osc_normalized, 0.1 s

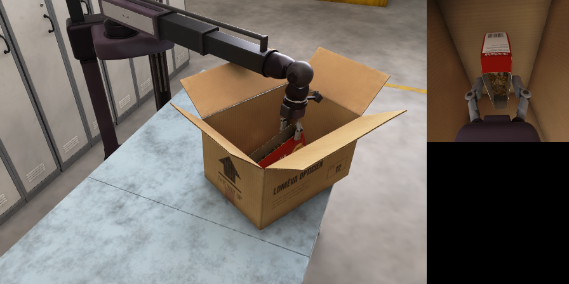R 881 383 1014, 3 -6 -100, 96 27 1, 48. Camera 1661 -111 1687, -75 24 -61, 33 94 -3

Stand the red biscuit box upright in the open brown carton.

[0.000, 0.000, 0.000, -0.001, 0.000, 0.007, -0.10]
